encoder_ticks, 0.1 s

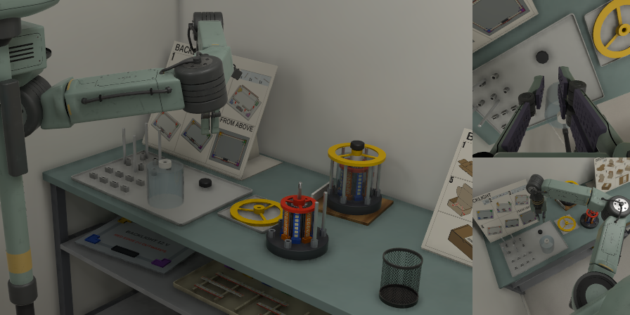R joints 56 98 -83 103 -81 95 74, 722 -39 178, 0 -1 -100, -45 -89 0, 19. Torso joints 587. Camera -604 -1301 827, 70 61 -37, 67 -75 2
2689,3164,1098,3217,1127,3125,2891,19,587

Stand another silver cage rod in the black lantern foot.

2597,3164,1092,3203,1126,3122,2957,19,588
